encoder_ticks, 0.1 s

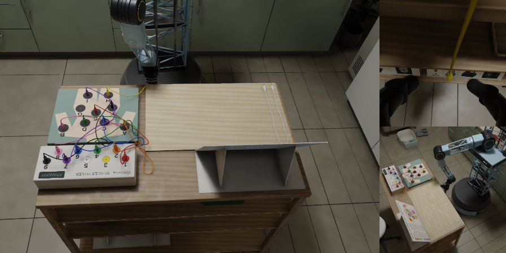R joints 26 100 3 107 -10 -60 77, 514 -136 510, 57 -7 -82, -12 -99 0, 71, tips 0 -48 179, 30 114 166, 0 47 181, -30 111 168. Torso joints 654. Base. Camera 1691 -246 1970, -58 16 -80, 19 98 6
2344,3182,2079,3264,1930,1364,2928,71,0,-48,179,30,114,166,0,47,181,-30,111,168,654,0,0,2048

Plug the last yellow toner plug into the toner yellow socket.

2344,3182,2079,3264,1929,1364,2928,150,0,-88,178,30,125,157,0,85,179,-30,125,157,654,0,0,2048
